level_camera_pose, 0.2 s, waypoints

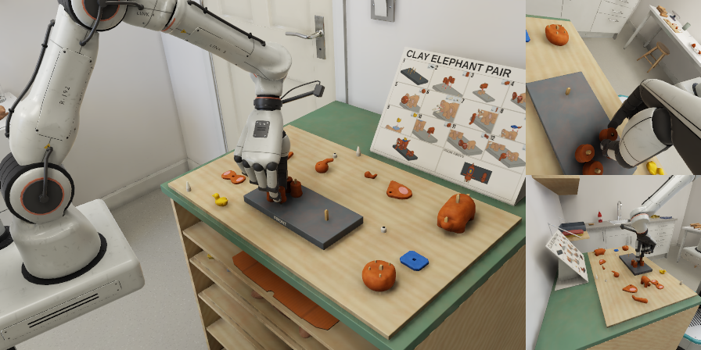R -35 655 1003, 7 99 12, -34 14 -93, 9, tips 22 45 176, 22 85 178, 10 64 90, -14 60 79, -31 59 72. Base. Camera 730, -6 52 85, 99 11 0
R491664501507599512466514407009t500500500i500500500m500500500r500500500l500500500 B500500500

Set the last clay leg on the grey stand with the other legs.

R491665501506599512466514407000t503530490i505470488l501500500
